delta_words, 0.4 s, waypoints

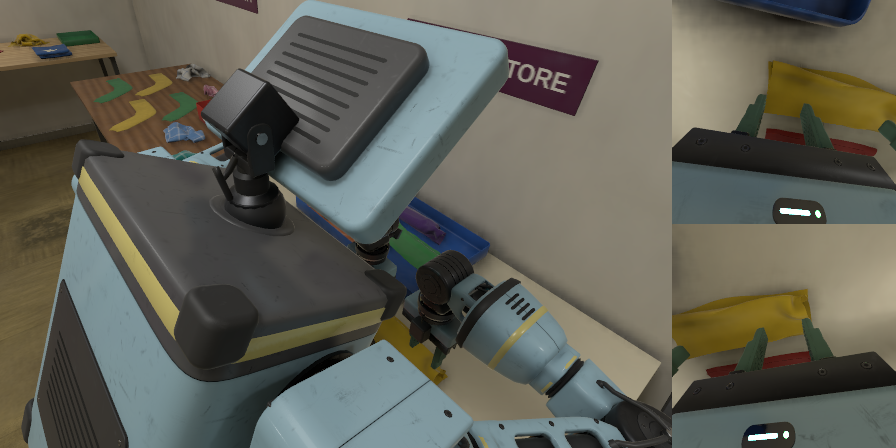R 193 651 430, 2 100 -1, 58 -2 -82, 48. L 88 652 578, 1 100 0, 57 0 -82, 48. Base. Camera 714, 1 62 79, 100 -2 0

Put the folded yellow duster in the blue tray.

R right 2 down 46 near 10 tipaway 0 L right 2 down 45 near 10 tipaway 0 B500500500
